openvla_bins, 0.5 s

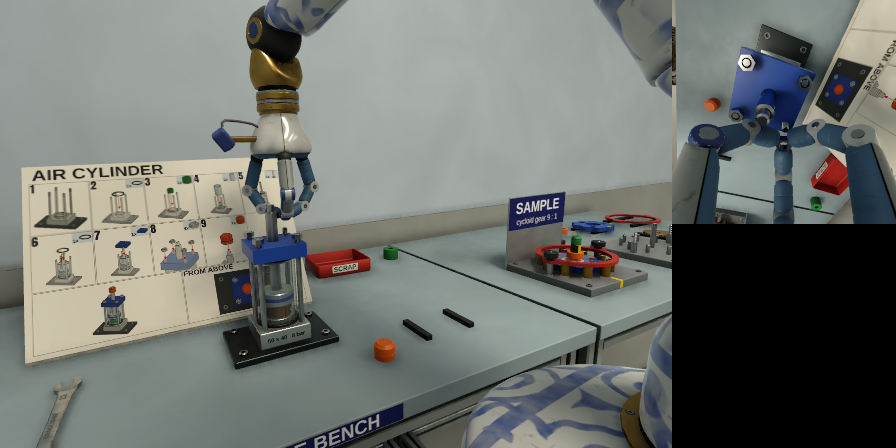R -77 -9 560, 3 98 20, -25 -18 95, 10, tips 0 -13 133, 11 6 133, -11 6 132. Base. Camera 1126, -4 -98 -20

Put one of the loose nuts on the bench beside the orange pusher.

165 114 74 128 106 123 0 128 128 128 128 128 128 128 128 128 128 128 128
